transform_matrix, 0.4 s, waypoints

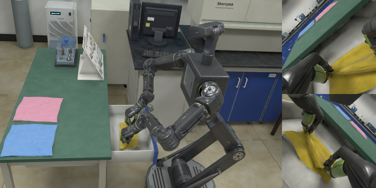R 397 -84 716, 1 1 -100, 97 24 1, 0, tips 16 36 125, 25 49 125, 8 52 126, -10 42 56, -22 42 51. L 438 76 718, 1 -1 -100, -100 5 -1, 0, tips 10 -38 125, 22 -47 125, 6 -52 125, -10 -43 56, -22 -42 51. Base. Camera 626 1368 1918, -16 -82 -55, -99 13 9
right matrix: -0.244 0.970 0.011 0.397 0.970 0.244 0.010 -0.084 0.007 0.013 -1.000 0.716; gripper: 0.000; thumb: 0.016 0.036 0.125; index: 0.025 0.049 0.125; middle: 0.008 0.052 0.126; ring: -0.010 0.042 0.056; little: -0.022 0.042 0.051
left matrix: -0.048 -0.999 0.012 0.438 -0.999 0.047 -0.010 0.076 0.009 -0.013 -1.000 0.718; gripper: 0.000; thumb: 0.010 -0.038 0.125; index: 0.022 -0.047 0.125; middle: 0.006 -0.052 0.125; ring: -0.010 -0.043 0.056; little: -0.022 -0.042 0.051
base: 0.000 0.000 0.000

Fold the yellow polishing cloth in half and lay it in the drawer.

right matrix: -0.255 0.967 -0.001 0.405 0.967 0.255 0.008 -0.088 0.008 0.001 -1.000 0.732; thumb: 0.019 0.068 0.110; index: 0.019 0.034 0.119; middle: 0.005 0.036 0.117; ring: -0.010 0.043 0.055
left matrix: -0.105 -0.994 0.011 0.433 -0.994 0.105 -0.011 0.077 0.009 -0.012 -1.000 0.734; thumb: 0.018 -0.071 0.110; index: 0.019 -0.033 0.118; middle: 0.005 -0.037 0.117; ring: -0.010 -0.044 0.056; little: -0.021 -0.041 0.052
base: 0.001 0.000 0.000
